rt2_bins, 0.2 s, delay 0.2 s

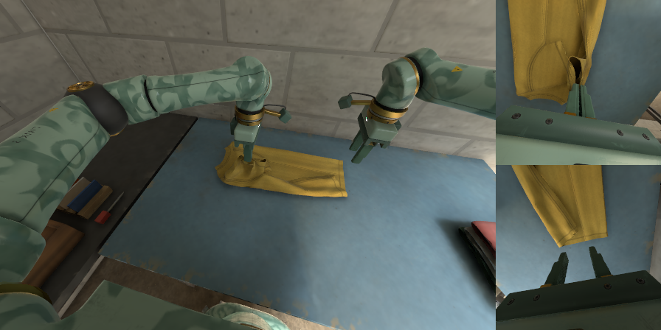R 582 -193 950, 0 1 -100, 100 -2 0, 41. L 511 103 933, -8 0 -100, -100 -1 8, 2. Base. Camera 172 19 1298, 64 16 -76, 24 -97 0

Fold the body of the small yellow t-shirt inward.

0 128 128 128 128 128 128 161 140 128 121 128 136 128 255 128 128 128
